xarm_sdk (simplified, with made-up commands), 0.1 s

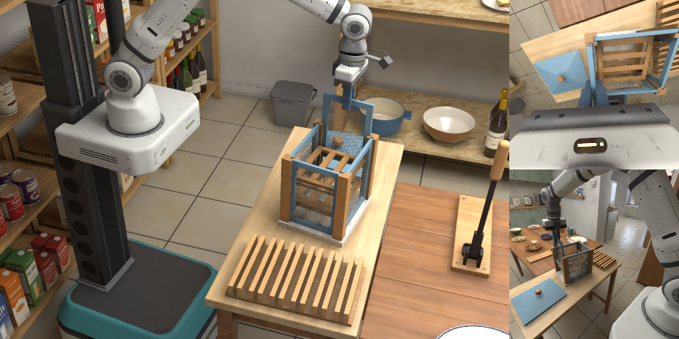R 635 130 295, -1 0 -100, -8 -100 0, 8. Camera 1003 -1265 1122, -33 74 -59, 91 41 0
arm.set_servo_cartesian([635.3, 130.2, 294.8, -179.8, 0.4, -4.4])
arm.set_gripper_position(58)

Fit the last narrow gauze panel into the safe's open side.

arm.set_servo_cartesian([635.7, 130.3, 245.3, -179.8, 0.4, -4.3])
arm.set_gripper_position(0)
